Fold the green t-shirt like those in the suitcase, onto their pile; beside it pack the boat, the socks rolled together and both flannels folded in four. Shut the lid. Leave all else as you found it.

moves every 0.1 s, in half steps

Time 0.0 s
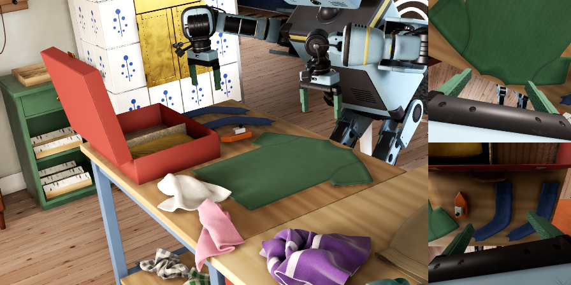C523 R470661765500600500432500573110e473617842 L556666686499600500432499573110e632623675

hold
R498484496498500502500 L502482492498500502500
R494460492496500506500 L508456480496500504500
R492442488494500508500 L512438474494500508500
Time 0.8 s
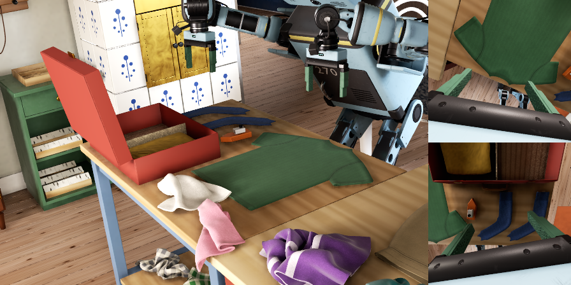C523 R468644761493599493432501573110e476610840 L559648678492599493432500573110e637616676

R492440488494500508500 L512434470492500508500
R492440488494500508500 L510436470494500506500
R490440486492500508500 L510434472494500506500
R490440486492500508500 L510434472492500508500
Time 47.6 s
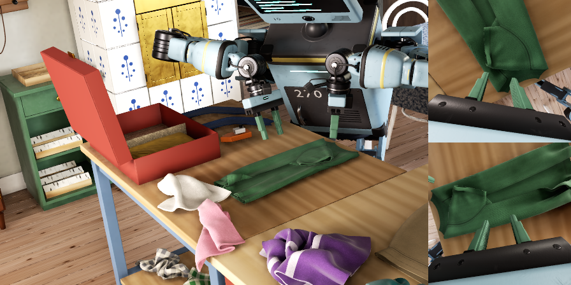C523 R520678678520594471413503451042e445613736 L562678673486599500520503598044e638633638

R526498530504466506500e508490492 L500498514504514506500
R526498532504466506500e508492492 L502498512504514506497
R524498532504466506500e508496490 L502498512504514504500
R522498532504466506500e508496490 L500496514504514504500
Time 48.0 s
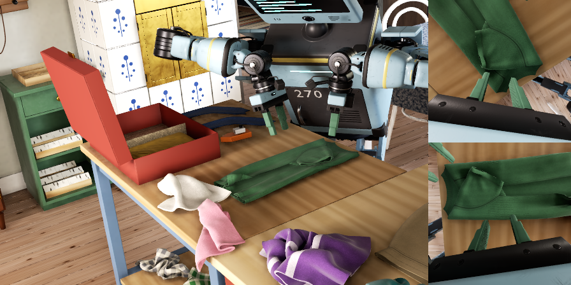C523 R526677685522595479428501430042e447612734 L562678676482598505531501595041e640634638

R524498532504466506500 L500496514502514506500
R524498530502466506500 L502498514502512506500
R524498530502466506500 L502498512504512504500
R520498530504468506500 L500498512504512504500
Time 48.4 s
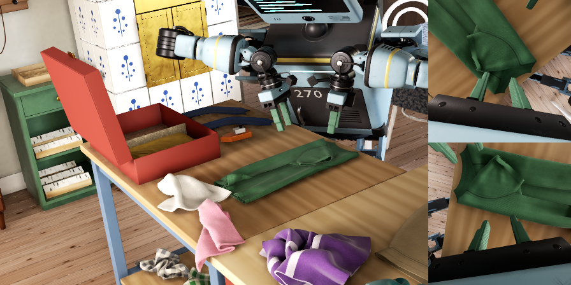C523 R531677692522597486449499414042e449611731 L562677679479597509540500592041e641635638

R512500518504480504500 L500498508502508504500
R504500506502492500500
hold
R500500500
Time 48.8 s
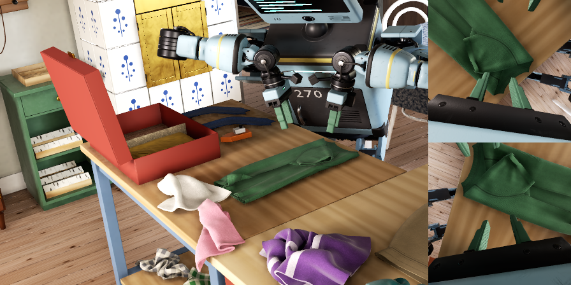C523 R532677694522597490457500410042e450611730 L562677680478597510543500590041e642636638

hold
B499502497
B498506491
B497512485
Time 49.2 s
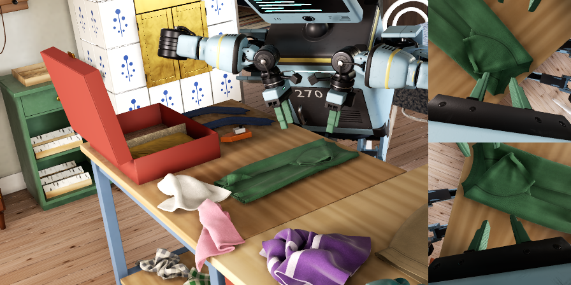C523 R533677695522597489455500410042e451611731 L562677680478597511545500590041e642636637

B496516479
B495520473
B495524468
B494528464
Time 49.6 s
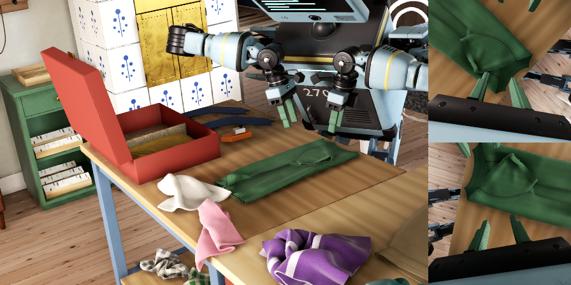C523 R536677697521597487448500415042e457611739 L564677680479597512552500585041e640636631

B493531460
B493533456
B493535453
B492537451
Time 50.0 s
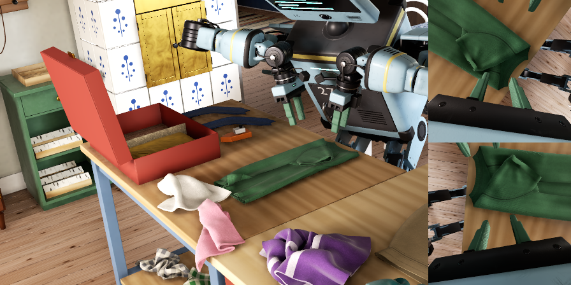C523 R542677699519597485437500422042e468611752 L567677678481597515563500578041e635636620

B492538450
B492538450
B492538450
B492537451
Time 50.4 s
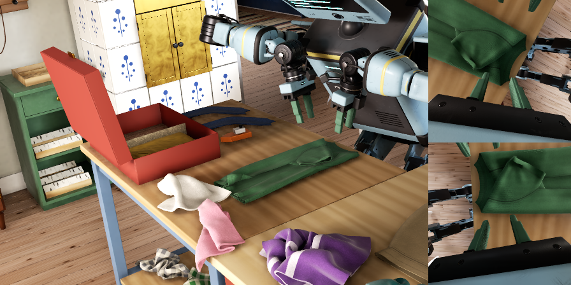C523 R548677701517597482426500433042e483611764 L570677677484597518574500567041e629636609

B492535453
B493533456
B493531459
B494528463
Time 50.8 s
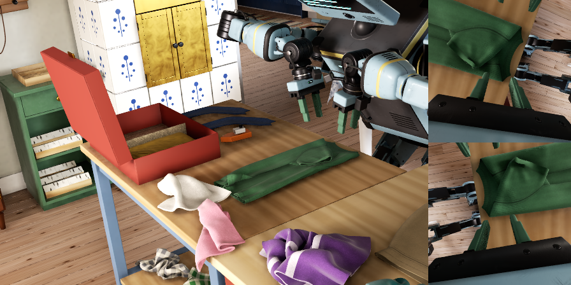C523 R554677702514597480418500443042e498611773 L573677675486597520582500557041e622636600

B494524468
B495520473
B496516478
B497512484
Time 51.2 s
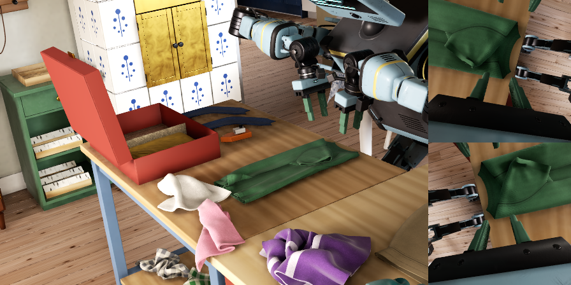C523 R557677703513597479414500449042e508611778 L574677674487597521586500551041e617636595

B498507490
hold
hold
hold
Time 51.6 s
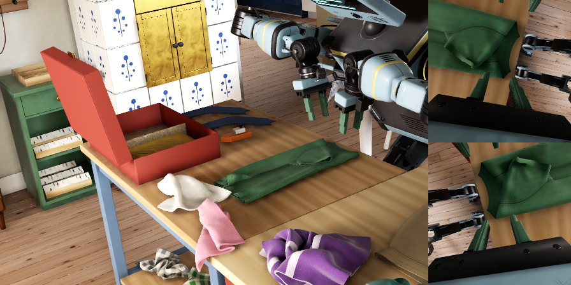C523 R558677703512597479413500451042e511611779 L574677674488597521587500549041e615636594

hold
R500502498 L500502500
R502518498 L500518500
R502536496 L500534500
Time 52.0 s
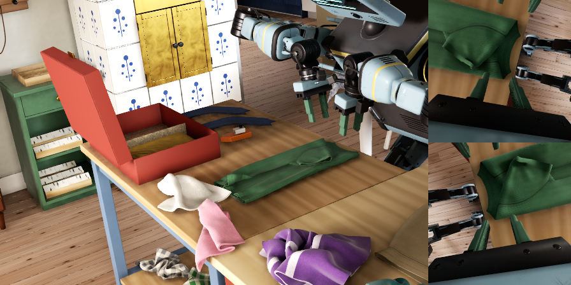C523 R558678702512597479413500451042e510612778 L574678674488597521587500549041e615637594

R502544496 L502542500
R502544494 L502542500
R502544494 L500542500
R502544494e498516480 L500540500
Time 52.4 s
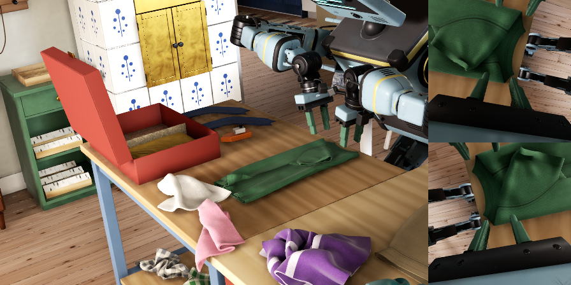C523 R559689701512597479413501451042e509618775 L574689674488597521587500549041e616642594

R502540496 L502538500
R502534496500500502500 L502534500
R502528498 L500526500
R500520498 L500518500
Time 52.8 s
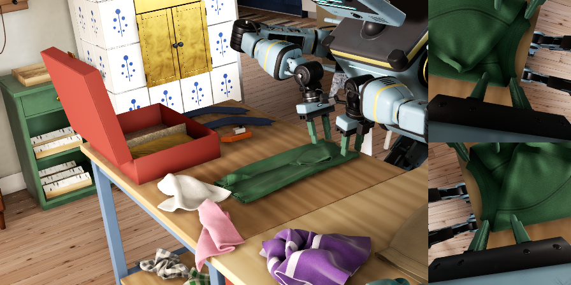C523 R559696700512597479413500451042e508621771 L574695674488597521587500549041e617647594

R500514500 L500514500
R500510500 L500510500
R500510500 L500508500
R500510500 L500508500
